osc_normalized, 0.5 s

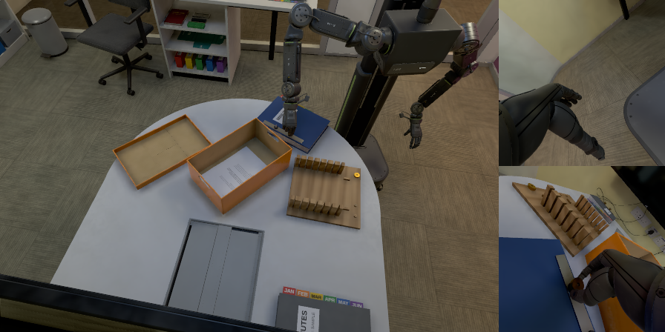R 250 -533 820, -1 0 -100, 99 -10 -1, 10, tips 12 23 105, 13 53 105, 6 38 53, -8 35 47, -18 34 43. L 106 244 502, 0 0 -100, -100 0 0, 81, tips 13 10 103, 18 -89 104, 3 -90 105, -11 -90 102, -24 -88 86. Base. Camera 1180 -835 1914, -57 7 -82, 10 100 1

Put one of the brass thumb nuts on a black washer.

[0.000, 0.000, 0.000, 0.000, 0.000, 0.000, 0.60, -0.007, -0.107, 0.020, -0.014, 0.091, 0.022, 0.000, 0.000, 0.000, 0.000, 0.000, 0.000, 0.000, 0.000, 0.000, 0.000, 0.000, 0.000, 0.000, 0.000, 0.000, -1.00, 0.000, 0.000, 0.000, 0.000, 0.000, 0.000, 0.000, 0.000, 0.000, 0.000, 0.000, 0.000, 0.000, 0.000, 0.000, 0.000, 0.000, 0.000]
